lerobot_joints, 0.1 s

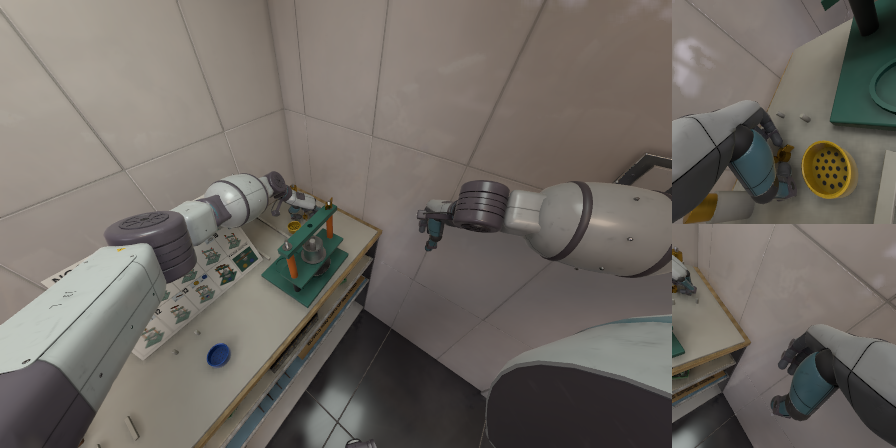R joints 19 84 -25 138 37 -77 82, 475 -399 1033, 0 0 -100, 91 -42 0, 48, tips 21 23 153, 34 92 154, 10 92 155. L joints 80 7 -95 39 116 -42 -81, 866 -77 834, 27 1 -96, 0 100 1, 18, tips 24 -31 133, 25 -85 134, 9 -55 93. Torso joints 558. Base. Head -15 46. Camera 120 -21 1540, 67 -18 -72, -26 -97 0
{"right_j1.pos": 18.6, "right_j2.pos": 83.6, "right_j3.pos": -25.0, "right_j4.pos": 137.8, "right_j5.pos": 37.2, "right_j6.pos": -76.8, "right_j7.pos": 81.7, "right_grip.pos": 41, "right_thumb_x.pos": 21.0, "right_thumb_y.pos": 23.4, "right_thumb_z.pos": 152.9, "right_index_x.pos": 33.7, "right_index_y.pos": 91.9, "right_index_z.pos": 154.2, "right_middle_x.pos": 9.5, "right_middle_y.pos": 92.3, "right_middle_z.pos": 154.6, "left_j1.pos": 79.6, "left_j2.pos": 7.4, "left_j3.pos": -94.8, "left_j4.pos": 39.3, "left_j5.pos": 116.2, "left_j6.pos": -42.1, "left_j7.pos": -80.7, "left_grip.pos": 16, "left_thumb_x.pos": 24.0, "left_thumb_y.pos": -31.2, "left_thumb_z.pos": 133.5, "left_index_x.pos": 25.4, "left_index_y.pos": -85.4, "left_index_z.pos": 134.5, "left_middle_x.pos": 8.7, "left_middle_y.pos": -54.7, "left_middle_z.pos": 92.9, "t1.pos": 558.1, "forward.pos": 0.0, "left.pos": 0.0, "turn_left.pos": 0.0, "pan.pos": -14.9, "tilt.pos": 45.7}

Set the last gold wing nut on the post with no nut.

{"right_j1.pos": 18.7, "right_j2.pos": 83.5, "right_j3.pos": -24.9, "right_j4.pos": 137.8, "right_j5.pos": 37.2, "right_j6.pos": -76.8, "right_j7.pos": 81.7, "right_grip.pos": 41, "right_thumb_x.pos": 21.1, "right_thumb_y.pos": 23.2, "right_thumb_z.pos": 152.9, "right_index_x.pos": 33.7, "right_index_y.pos": 91.8, "right_index_z.pos": 154.2, "right_middle_x.pos": 9.6, "right_middle_y.pos": 92.3, "right_middle_z.pos": 154.6, "left_j1.pos": 79.7, "left_j2.pos": 7.3, "left_j3.pos": -94.9, "left_j4.pos": 39.1, "left_j5.pos": 116.1, "left_j6.pos": -42.1, "left_j7.pos": -80.7, "left_grip.pos": 10, "left_thumb_x.pos": 24.0, "left_thumb_y.pos": -36.2, "left_thumb_z.pos": 133.5, "left_index_x.pos": 25.4, "left_index_y.pos": -81.4, "left_index_z.pos": 135.5, "left_middle_x.pos": 8.7, "left_middle_y.pos": -54.7, "left_middle_z.pos": 93.0, "t1.pos": 557.8, "forward.pos": 0.1, "left.pos": 0.0, "turn_left.pos": 0.0, "pan.pos": -14.9, "tilt.pos": 45.7}
